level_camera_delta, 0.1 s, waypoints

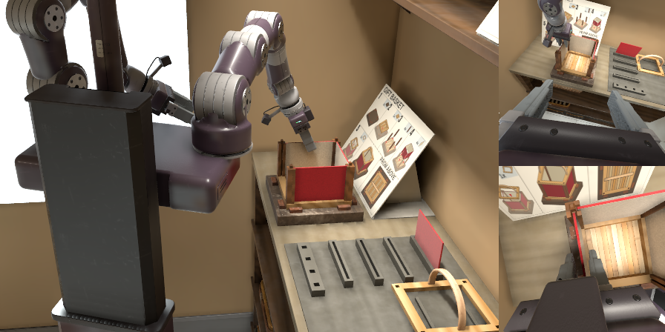R 188 767 1656, 43 90 4, 11 -1 -99, 26. L -146 592 1473, 82 54 18, 21 1 -98, 94. Base. Camera 1762, 0 45 89, 100 0 0

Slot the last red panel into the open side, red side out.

R490480500501499501500 L500500500500500500500 B500501500
